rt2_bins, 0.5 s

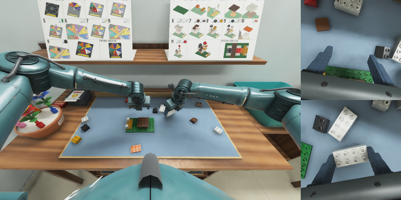R 517 -119 57, 21 13 -97, 54 -84 1, 62. L 534 55 72, 42 -2 -91, -4 -100 0, 73. Base. Head 0 42. Camera 113 0 511, 74 0 -67, 0 -100 0

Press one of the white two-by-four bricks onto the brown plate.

0 87 206 142 127 129 59 133 207 142 122 128 127 116 86 128 128 128 128 128
